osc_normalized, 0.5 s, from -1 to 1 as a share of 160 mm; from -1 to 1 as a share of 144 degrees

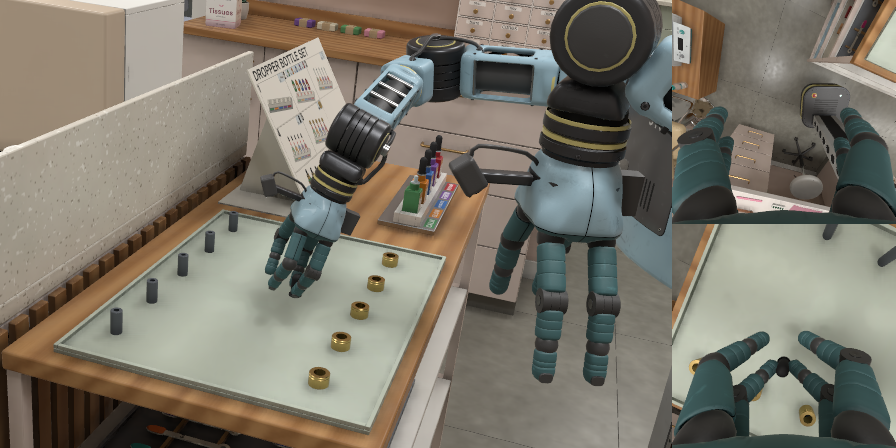R 535 -84 945, 35 4 -94, 10 -99 -1, 28, tips 18 -22 131, 19 22 131, -19 12 132, -19 -14 133. L 357 404 1162, 0 0 -100, 0 -100 0, 112, tips 19 66 131, 19 -66 131, -19 -66 131, -19 66 131. Base. Camera 585 973 1459, -10 -92 -38, -99 6 10

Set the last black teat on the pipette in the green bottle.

[-0.338, -0.653, 0.129, 0.002, 0.002, -0.048, 0.49, 0.000, 0.000, 0.000, 0.000, 0.000, 0.000, 0.000, 0.000, 0.000, 0.000, 0.000, 0.000, -0.001, -0.002, 0.001, 0.000, 0.000, 0.000, -1.00, 0.000, 0.000, 0.000, 0.000, 0.000, 0.000, 0.000, 0.000, 0.000, 0.000, 0.000, 0.000, 0.000, 0.000, 0.000]
